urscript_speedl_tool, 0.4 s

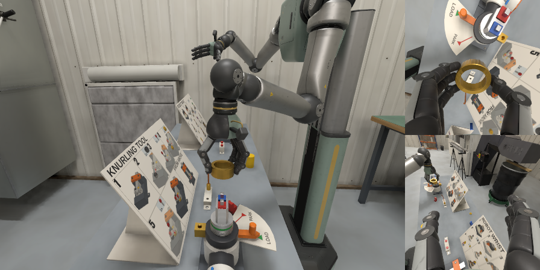R 18 -30 1118, -51 37 -78, -86 -21 46, 126, tips 0 -75 145, 23 74 147, 0 74 147, -23 74 147. L 47 264 460, -3 100 -6, -96 -5 -28, 57, tips 0 39 144, 23 -30 146, 0 -36 146, -23 -26 146. Base. Camera 475, -1 35 94, 100 3 0

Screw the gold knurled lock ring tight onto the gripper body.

speedl(in_tool([0.001, -0.001, 0.002, 0.00, 0.00, 0.00]), a=5) # right
rq_move(0) # right
set_thumb([0.000, 0.000, 0.000]) # right
set_index([0.000, 0.000, 0.000]) # right
set_middle([0.000, 0.000, 0.000]) # right
set_ring([0.000, 0.000, 0.000]) # right
speedl(in_tool([0.149, 0.096, -0.031, 0.09, -0.09, -0.35]), a=5) # left
rq_move(169) # left
set_thumb([0.000, 0.000, 0.000]) # left
set_index([0.000, 0.000, 0.000]) # left
set_middle([0.000, 0.000, 0.000]) # left
set_ring([0.000, 0.000, 0.000]) # left
set_base([0.000, 0.000, 0.000])
